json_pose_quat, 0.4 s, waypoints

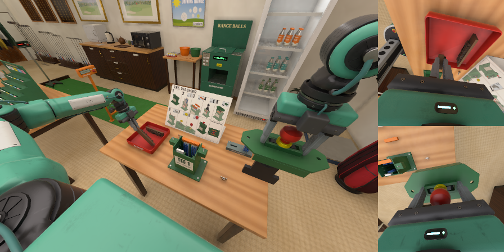R 419 -87 395, 1 0 -100, 1 -100 0, 80. L 490 565 124, 0 -38 -93, 100 0 0, 9. Base. Head 26 42. Camera 128 37 640, 67 32 -67, 44 -90 0
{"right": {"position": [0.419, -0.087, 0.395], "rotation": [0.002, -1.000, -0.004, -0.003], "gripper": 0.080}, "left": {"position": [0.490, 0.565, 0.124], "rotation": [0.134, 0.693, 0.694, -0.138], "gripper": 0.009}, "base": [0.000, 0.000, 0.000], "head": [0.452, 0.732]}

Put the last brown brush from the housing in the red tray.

{"right": {"position": [0.420, -0.086, 0.396], "rotation": [0.002, -1.000, -0.004, -0.002], "gripper": 0.070}, "left": {"position": [0.490, 0.599, 0.055], "rotation": [0.032, 0.705, 0.707, -0.033], "gripper": 0.000}}
